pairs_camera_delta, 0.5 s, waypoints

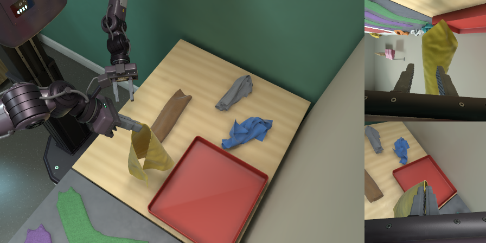R -121 12 845, 73 30 62, 38 57 -73, 2. L -201 -80 1129, 16 96 -25, 99 -14 10, 39. Base. Camera 1957, 2 -48 -88

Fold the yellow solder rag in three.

R: position x=+0 y=+0 z=+0 rotation rx=+0.4 ry=+0.1 rz=+0.2 grip=+1 | L: position x=+0 y=+0 z=+0 rotation rx=+0.9 ry=+0.2 rz=+0.2 | base forward=+0 left=+0 turn_left=+0.0
